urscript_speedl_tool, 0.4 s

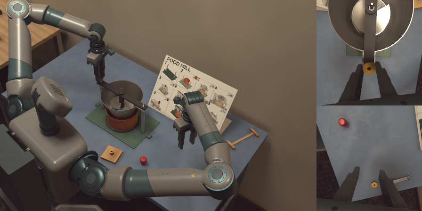R 174 1271 988, 0 100 0, 86 0 51, 47. L -234 1263 1383, 0 100 -1, -43 -1 -90, 29. Base. Camera 1498, 3 73 69, 100 -4 0

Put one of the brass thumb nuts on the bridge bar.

speedl(in_tool([0.000, 0.000, 0.000, 0.00, 0.00, 0.00]), a=5) # right
rq_move(162) # right
speedl(in_tool([0.001, 0.001, 0.023, -0.01, 0.00, 0.00]), a=5) # left
rq_move(255) # left
set_base([0.000, 0.000, 0.000])
